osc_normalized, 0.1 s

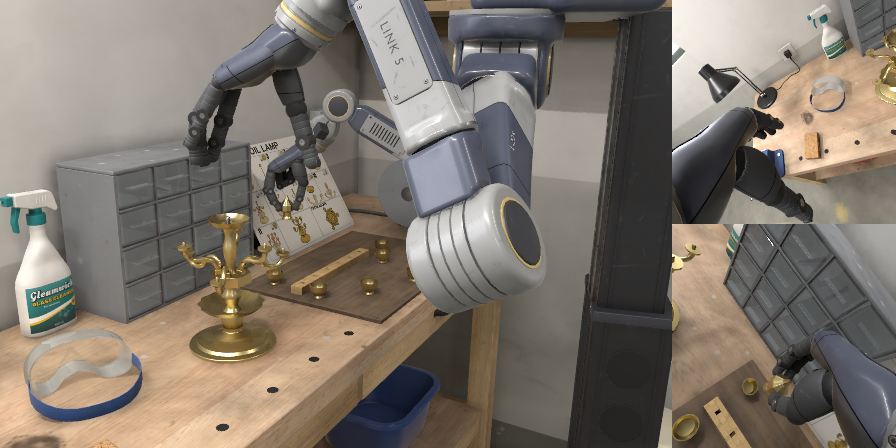R 527 -248 193, 0 0 -100, 98 18 0, 20, tips 15 28 124, 25 62 126, 6 63 125, -10 43 56, -22 42 51. L 322 373 413, 0 0 -100, -100 0 0, 96, tips 15 12 123, 21 -106 124, 4 -106 125, -13 -107 122, -28 -104 102. Base. Camera 47 1016 536, 27 -92 -28, -96 -28 0

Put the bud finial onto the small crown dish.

[0.003, 0.156, 0.064, 0.000, 0.000, 0.000, 0.89, 0.000, 0.000, 0.000, 0.000, 0.000, 0.000, 0.000, 0.000, 0.000, 0.000, 0.000, 0.000, 0.000, 0.000, 0.000, 0.000, 0.002, -0.001, 0.000, 0.000, 0.000, -1.00, 0.000, 0.000, 0.000, 0.000, 0.000, 0.000, 0.000, 0.000, 0.000, 0.000, 0.000, 0.000, 0.000, 0.000, 0.000, 0.000, 0.000, 0.000]
